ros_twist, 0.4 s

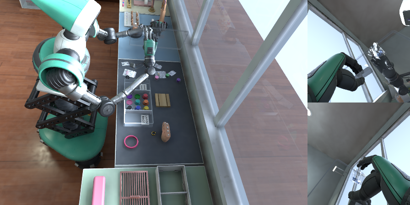R 460 186 1065, -15 98 10, 3 -10 99, 73, tips 15 2 124, 24 91 126, 6 91 125, -10 40 66, -22 40 59. L 540 256 1019, 12 -98 -16, -3 16 -99, 7, tips 16 -34 124, 23 -56 125, 7 -56 125, -10 -42 56, -22 -42 51. Base. Camera 401 -926 1827, 11 62 -78, 99 0 14

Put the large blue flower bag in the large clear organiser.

right_twist: {linear: {x: 0.000, y: 0.033, z: 0.047}, angular: {x: 0.00, y: 0.00, z: 0.00}}
right_gripper: {position: 0.073}
right_thumb: {thumb_x: 0.000, thumb_y: 0.000, thumb_z: 0.000}
right_index: {index_x: 0.000, index_y: 0.000, index_z: 0.000}
right_middle: {middle_x: 0.000, middle_y: 0.000, middle_z: 0.000}
right_ring: {ring_x: 0.000, ring_y: 0.000, ring_z: 0.000}
right_little: {little_x: 0.000, little_y: 0.000, little_z: 0.000}
left_twist: {linear: {x: 0.000, y: 0.000, z: 0.000}, angular: {x: 0.00, y: 0.00, z: 0.00}}
left_gripper: {position: 0.000}
left_thumb: {thumb_x: 0.002, thumb_y: 0.000, thumb_z: -0.003}
left_index: {index_x: 0.000, index_y: 0.000, index_z: 0.000}
left_middle: {middle_x: 0.001, middle_y: 0.003, middle_z: -0.004}
left_ring: {ring_x: 0.000, ring_y: 0.000, ring_z: 0.000}
left_little: {little_x: 0.000, little_y: 0.000, little_z: 0.000}
cmd_vel: {linear: {x: 0.000, y: 0.000}, angular: {z: 0.000}}
